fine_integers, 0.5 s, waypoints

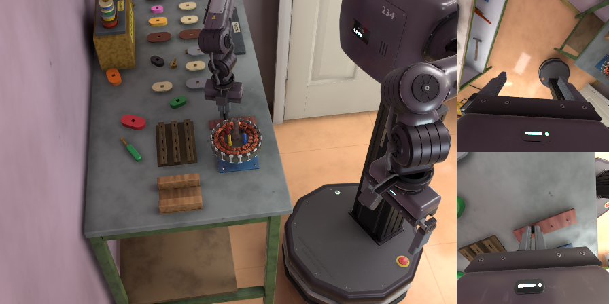R 349 -335 38, 0 0 -100, -74 67 0, 7. L 459 407 468, 0 0 -100, 0 -100 0, 110. Base. Camera 951 705 1269, -33 -56 -76, -85 53 -3
34942,-33490,3751,12738,-28677,23,692,45938,40707,46837,31407,5,-35,11000,0,0,0

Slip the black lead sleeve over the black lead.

34944,-33454,6959,12740,-28683,25,432,45961,40694,46830,31408,4,-43,11000,-5,-7,2
